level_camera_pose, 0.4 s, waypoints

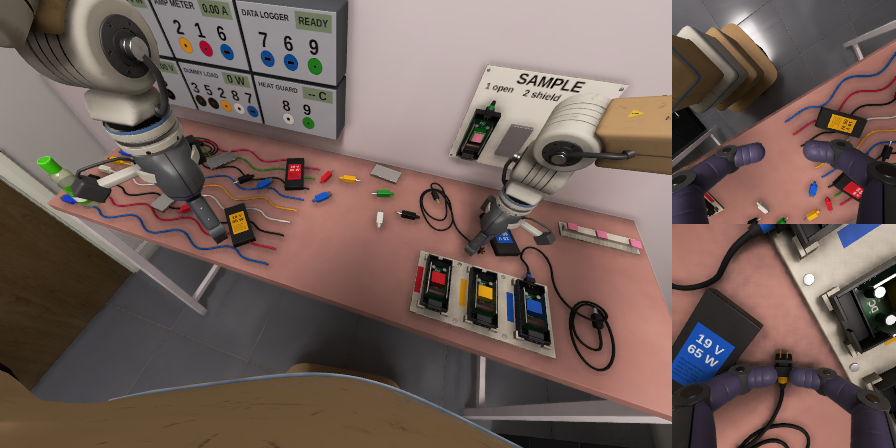R 317 515 309, 0 100 0, -80 0 -60, 10, tips 0 -14 130, 0 12 130. L -187 319 231, 0 100 0, -66 0 75, 32, tips 0 25 130, 0 -24 131. Base. Head 9 54. Camera 526, 0 81 58, 100 0 0
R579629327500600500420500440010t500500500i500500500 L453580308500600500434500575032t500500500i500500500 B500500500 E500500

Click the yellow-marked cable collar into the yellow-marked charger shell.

R579626328500600500420500440000t500506497i500491496 Lt500501500i500499500 B500501500
